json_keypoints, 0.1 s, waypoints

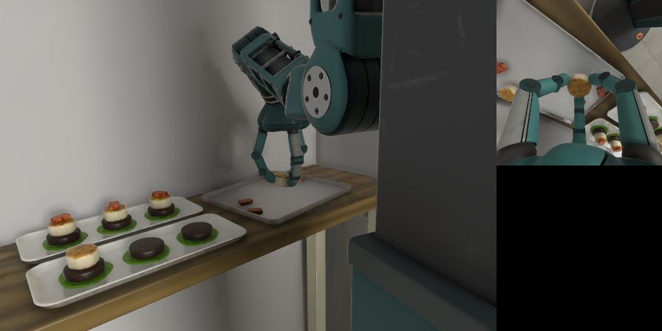R 372 -65 64, 0 -1 -100, -44 90 -1, 35, tips 0 -26 152, 22 13 152, -23 13 152. Base. Camera -237 245 255, 91 -35 -24, -37 -93 -5
{"arm": {"points": [372.0, -63.8, 183.8, 384.2, -89.3, 64.0, 359.7, -39.9, 63.6], "thumb": [0.0, -26.0, 152.3], "index": [22.1, 12.8, 152.5], "middle": [-22.6, 13.0, 151.9]}, "base": [0.0, 0.0, 0.000]}

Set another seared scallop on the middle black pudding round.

{"arm": {"points": [342.1, 31.7, 183.6, 355.1, 15.3, 63.6, 328.6, 47.0, 63.5], "thumb": [0.0, -22.3, 151.1], "index": [17.6, 10.0, 150.3], "middle": [-18.4, 10.5, 150.9]}, "base": [-0.1, 0.0, 0.000]}
